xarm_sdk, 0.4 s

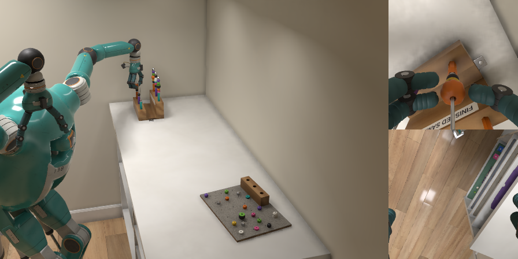R 278 -284 1166, -1 0 -100, 47 88 0, 126, tips 0 -75 146, 12 74 147, -12 74 147. L 100 805 921, 1 0 -100, 9 100 0, 29, tips 0 24 129, 12 -22 130, -12 -22 131. Base. Camera 1084 -1329 1772, -26 86 -43, 96 29 0
right.set_servo_cartesian([278.3, -284.0, 1166.1, -179.8, -0.4, 151.9])
right.set_gripper_position(850)
right.move_thumb(0.0, -74.9, 145.6)
right.move_index(11.5, 73.6, 146.7)
right.move_middle(-11.5, 73.6, 146.7)
left.set_servo_cartesian([99.9, 805.3, 921.3, -180.0, 0.5, 175.0])
left.set_gripper_position(193)
left.move_thumb(0.0, 23.8, 129.0)
left.move_index(11.5, -21.8, 130.5)
left.move_middle(-11.5, -22.1, 130.6)
base.move(0.0, 0.0, 0.0)

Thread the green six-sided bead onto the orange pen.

left.set_servo_cartesian([102.1, 803.0, 975.2, -179.8, 0.1, 174.5])
left.set_gripper_position(180)
left.move_thumb(0.0, 21.2, 129.0)
left.move_index(11.5, -19.9, 130.5)
left.move_middle(-11.5, -20.2, 130.5)
